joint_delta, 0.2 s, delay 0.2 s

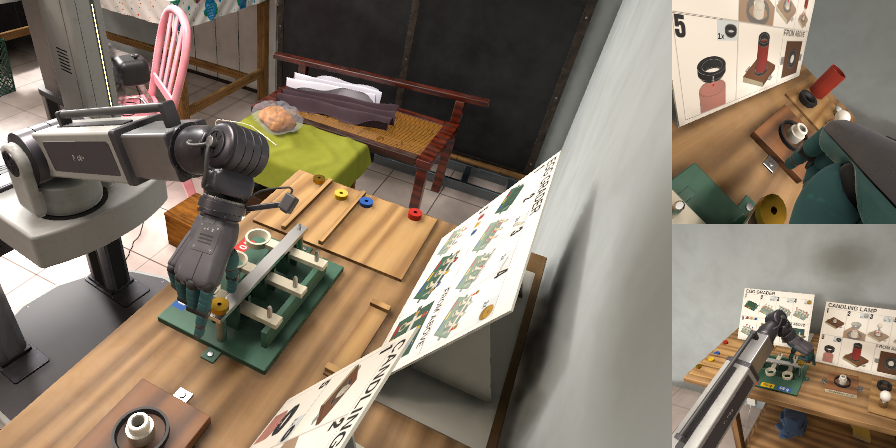R joints 3 112 106 -35 -97 62, 635 -133 93, 0 0 -100, 26 -97 0, 52, tips 16 -3 121, 15 93 122, 7 36 86, -9 32 78, -18 32 70. Torso joints 414. Base. Camera 1021 -488 658, -39 69 -61, 83 55 9

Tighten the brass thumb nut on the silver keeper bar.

R522491521505519489496t500505500i500501500m500500499r500500499l500500501 B500500500
